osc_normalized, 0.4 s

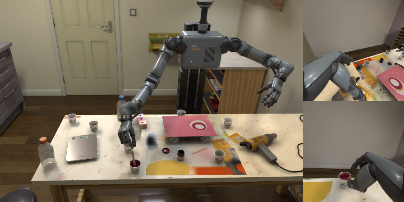R 730 -491 876, 54 32 -78, 81 -44 37, 14, tips 16 25 123, 25 67 125, 6 44 74, -13 41 67. L 558 245 1054, -10 -61 -79, -99 16 0, 96, tips 17 13 122, 29 -106 123, 6 -107 125, -18 -107 121. Base. Camera 1731 -464 1683, -88 6 -48, 6 100 1

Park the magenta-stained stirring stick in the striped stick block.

[0.120, -0.026, -0.115, -0.010, -0.006, 0.078, 0.71, 0.000, 0.000, 0.000, 0.000, 0.000, 0.000, 0.000, 0.000, 0.000, 0.000, 0.000, 0.000, 0.000, 0.000, 0.000, 0.000, 0.000, 0.000, -1.00, 0.000, 0.000, 0.000, 0.000, 0.000, 0.000, 0.000, 0.000, 0.000, 0.000, 0.000, 0.000, 0.000, 0.000, 0.000]
